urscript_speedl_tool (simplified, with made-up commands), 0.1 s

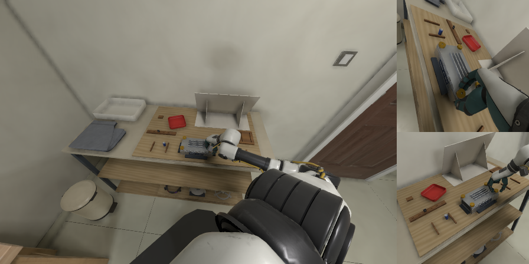R 76 640 472, 0 100 -1, -56 1 83, 31, tips 15 24 124, 24 70 125, 6 70 125, -10 41 65, -21 39 59. Base. Head -39 45. Camera 719, 0 72 70, 100 0 0

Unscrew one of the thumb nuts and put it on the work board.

speedl(in_tool([0.000, 0.000, 0.000, -0.02, -0.01, 1.92]), a=5)
rq_move(171)
set_thumb([0.000, 0.000, 0.000])
set_index([0.000, 0.000, 0.000])
set_middle([0.000, 0.000, 0.000])
set_ring([0.000, 0.000, 0.000])
set_little([0.000, 0.000, 0.000])
set_base([0.000, 0.000, 0.00])
set_head([0.00, 0.00])
